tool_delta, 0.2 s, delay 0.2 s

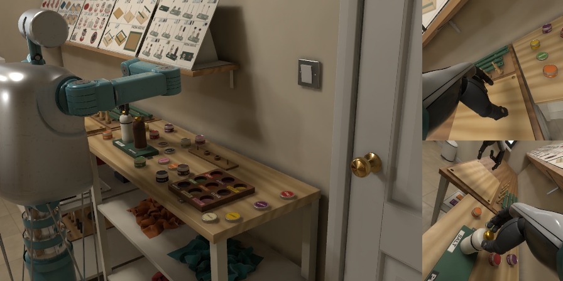R -385 498 1792, 0 100 0, -49 0 87, 30, tips 15 24 124, 24 69 125, 6 69 125. L -676 482 1961, 8 100 -5, -54 0 -84, 43, tips 15 -7 125, 15 -86 125, 6 -44 74. Base. Camera 656, -1 34 94, 100 4 0

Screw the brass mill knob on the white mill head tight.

R500500501500500500489t500504501i500493500m500492500 L500500500500500500501t500500500i500500500m500500500 B500500500
